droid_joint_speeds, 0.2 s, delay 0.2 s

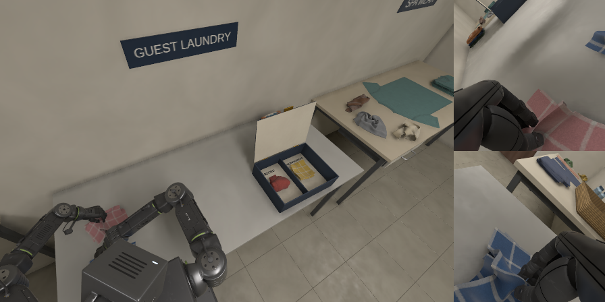R joints 82 4 -109 98 72 -35 11, 362 170 57, 0 1 -100, 0 100 1, 0, tips 12 28 104, 19 40 105, 4 41 106, -11 38 102, -24 64 91. L joints 80 38 -101 66 129 -58 -79, 570 170 59, 0 -1 -100, 0 100 -1, 0, tips 12 -30 104, 18 -44 106, 4 -41 106, -10 -39 103, -23 -39 92. Torso joints 722. Base. Camera -49 -157 1116, 54 -33 -77, -47 -88 5

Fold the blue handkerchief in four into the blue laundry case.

[0.11, 0.02, 0.10, 0.08, 0.11, -0.09, 0.00, 1.00, 0.000, 0.000, 0.000, 0.000, 0.000, 0.000, 0.000, 0.000, 0.000, 0.000, 0.000, 0.000, 0.000, 0.000, 0.000, 0.10, 0.06, 0.03, 0.11, -0.03, -0.07, 0.12, 1.00, 0.000, 0.000, 0.000, 0.000, 0.000, 0.000, 0.000, 0.000, 0.000, 0.000, 0.000, 0.000, 0.000, 0.000, 0.000, 0.000, 0.000, 0.000, 0.00]
